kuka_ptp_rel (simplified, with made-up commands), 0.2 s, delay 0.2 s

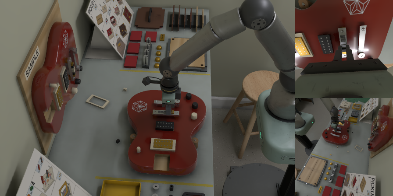R joints -26 30 -24 115 19 39 -10, 498 46 89, 0 0 -100, 0 -100 0, 13. Torso joints 506. Base. Camera 461 1102 1207, 8 -70 -70, -100 -9 -2

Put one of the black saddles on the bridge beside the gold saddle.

GRIP(27.8)
